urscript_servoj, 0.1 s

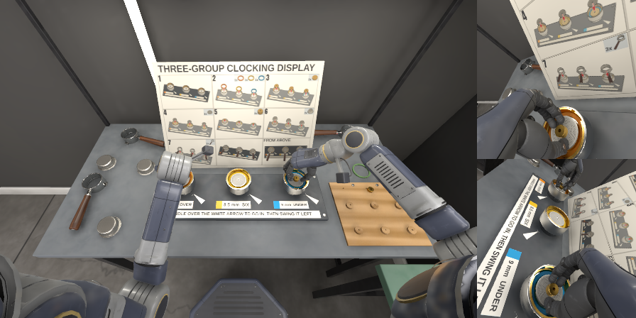R joints 62 56 -85 85 85 -70 -56, 472 -203 66, 0 -2 -100, 29 96 -2, 23, tips 15 28 124, 23 65 126, 6 66 125, -10 40 66, -21 39 59. L joints -9 10 -4 105 -26 -89 43, 472 200 65, 0 -1 -100, -81 -59 1, 22, tips 15 -28 125, 24 -65 126, 6 -66 125, -10 -40 66, -22 -39 59. Torso joints 664. Base. Head 0 53. Camera 106 -1 659, 60 0 -80, 0 -100 0
servoj([1.0774, 0.9715, -1.4795, 1.4909, 1.4769, -1.2195, -0.9834]) # right
rq_move(195) # right
set_thumb([0.015, 0.028, 0.124]) # right
set_index([0.023, 0.065, 0.126]) # right
set_middle([0.006, 0.066, 0.125]) # right
set_ring([-0.010, 0.040, 0.066]) # right
set_little([-0.021, 0.039, 0.059]) # right
servoj([-0.1517, 0.1787, -0.0653, 1.8339, -0.4480, -1.5530, 0.7551]) # left
rq_move(195) # left
set_thumb([0.015, -0.028, 0.125]) # left
set_index([0.024, -0.065, 0.126]) # left
set_middle([0.006, -0.066, 0.125]) # left
set_ring([-0.010, -0.040, 0.066]) # left
set_little([-0.022, -0.039, 0.059]) # left
set_torso([0.664])
set_base([0.000, 0.000, 0.0000])
set_head([0.0002, 0.9252])

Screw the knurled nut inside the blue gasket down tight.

servoj([0.9342, 1.0291, -1.4251, 1.3098, 1.6344, -1.4020, -1.3644]) # right
rq_move(214) # right
set_thumb([0.015, 0.032, 0.125]) # right
set_index([0.023, 0.059, 0.125]) # right
set_middle([0.007, 0.062, 0.125]) # right
servoj([-0.2308, 0.2822, -0.0760, 1.7117, -0.6068, -1.7560, 1.1204]) # left
rq_move(218) # left
set_thumb([0.015, -0.033, 0.124]) # left
set_index([0.024, -0.059, 0.126]) # left
set_middle([0.006, -0.061, 0.125]) # left
set_little([-0.021, -0.039, 0.059]) # left
